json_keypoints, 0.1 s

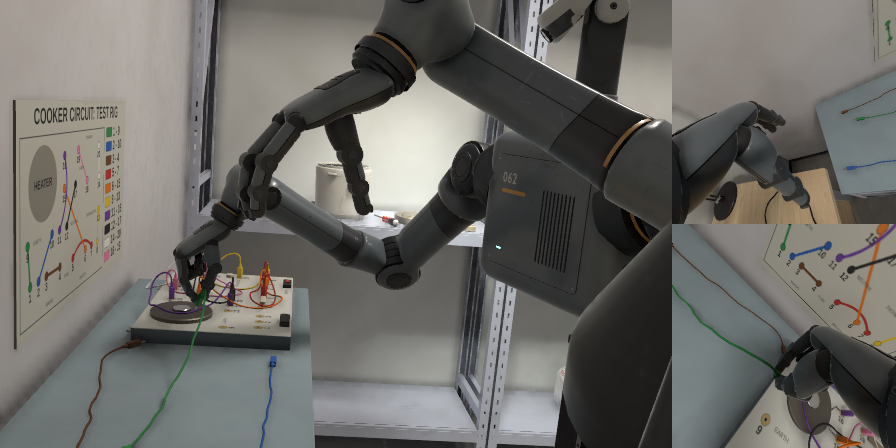R 538 -406 108, -10 5 -99, 99 -10 -10, 0, tips 15 38 123, 24 57 124, 6 45 63, -14 43 56. L 547 184 372, 0 0 -100, -100 0 0, 96, tips 17 13 122, 29 -106 123, 6 -107 125, -18 -107 121. Base. Camera 769 811 468, -37 -91 -17, -93 36 8
{"right": {"points": [550.1, -411.6, 227.7, 528.4, -404.9, 109.4, 548.2, -407.0, 107.4], "thumb": [15.0, 37.9, 122.7], "index": [24.4, 56.9, 124.5], "middle": [5.6, 45.2, 63.3], "ring": [-13.6, 42.8, 56.0]}, "left": {"points": [547.2, 183.7, 492.3, 489.1, 183.6, 372.3, 605.1, 183.5, 372.2], "thumb": [16.9, 12.7, 121.9], "index": [29.1, -106.0, 123.5], "middle": [5.6, -106.9, 124.6], "ring": [-18.0, -107.0, 121.0]}, "base": [0.0, 0.0, 0.000]}

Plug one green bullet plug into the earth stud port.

{"right": {"points": [521.5, -452.6, 224.9, 496.1, -422.7, 111.0, 516.4, -421.8, 108.5], "thumb": [21.7, 58.3, 114.6], "index": [22.4, 35.3, 114.4], "middle": [5.6, 45.2, 63.2], "ring": [-13.4, 42.4, 56.2]}, "left": {"points": [547.1, 183.7, 492.2, 489.0, 183.7, 372.2, 605.0, 183.7, 372.1]}}
